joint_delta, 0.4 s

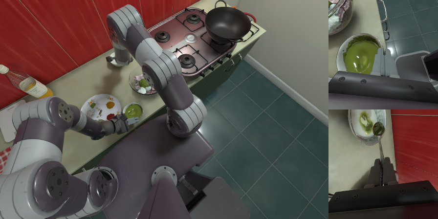R joints -3 52 10 96 45 -33 54, 632 -247 129, 69 -35 -63, 66 -2 75, 9. L joints -19 12 81 89 108 47 -23, 260 -47 55, -4 -73 -68, -91 30 -27, 4. Torso joints 782. Camera -14 -35 791, 28 -22 -93, -62 -79 0

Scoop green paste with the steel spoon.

R555481474462516697582491 L501490498511498499502522
